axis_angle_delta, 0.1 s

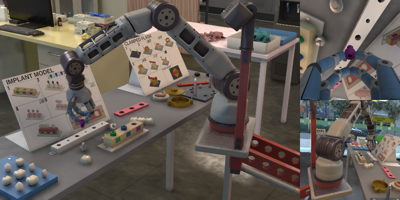R 831 303 98, 1 -28 -96, 99 13 -3, 17, tips 19 -16 146, 18 17 146, -18 5 142, -18 -5 142. Base. Camera 82 1785 826, 28 -88 -37, -95 -30 0

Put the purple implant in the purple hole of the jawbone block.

position: -3.3 -2.6 0.2; rotation: 0.14 0.07 0.99 22.8; gripper: 0.3; thumb: 0.0 1.9 -0.9; index: 0.0 -2.8 -1.3; middle: 0.0 -1.5 -0.8; ring: 0.0 1.5 -0.8
